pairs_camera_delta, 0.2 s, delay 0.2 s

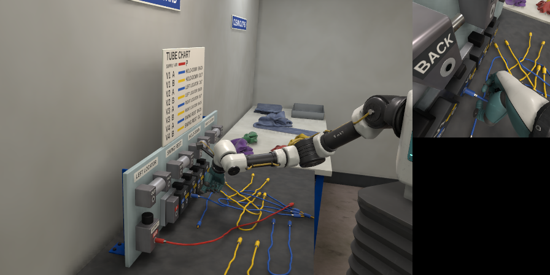R -16 226 1439, -48 88 2, 19 8 98, 11, tips 18 29 107, 17 65 108, 6 44 74, -10 41 66, -21 39 59. Base. Camera 1510, 3 -96 -26

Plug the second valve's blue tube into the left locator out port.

position x=+8 y=-17 z=-34 rotation rx=+2.4 ry=-21.7 rz=-8.2 grip=+1 thumb thumb_x=+0 thumb_y=+0 thumb_z=+0 index index_x=+0 index_y=+0 index_z=+0 middle middle_x=+0 middle_y=+0 middle_z=-1 ring ring_x=+0 ring_y=-1 ring_z=+0 little little_x=+0 little_y=+0 little_z=+0 | base forward=+0 left=+0 turn_left=+0.0
